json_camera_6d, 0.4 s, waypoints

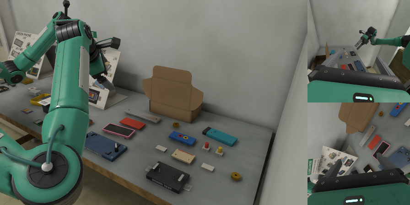R -164 -103 767, 22 35 91, 30 86 -40, 110. L -345 -320 954, 56 44 -70, -83 26 -50, 110. Camera 517, 1 -90 -44
{"right": {"position": [-0.164, -0.103, 0.767], "rotation": [0.926, -0.366, -0.087, 0.304, 0.864, -0.402], "gripper": 0.110}, "left": {"position": [-0.345, -0.320, 0.954], "rotation": [0.042, -0.861, -0.507, -0.825, 0.256, -0.503], "gripper": 0.110}}

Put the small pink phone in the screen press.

{"right": {"position": [-0.225, -0.026, 0.878], "rotation": [0.988, -0.130, -0.083, 0.032, 0.701, -0.712], "gripper": 0.110}, "left": {"position": [-0.345, -0.320, 0.955], "rotation": [0.041, -0.861, -0.507, -0.825, 0.257, -0.503], "gripper": 0.110}}
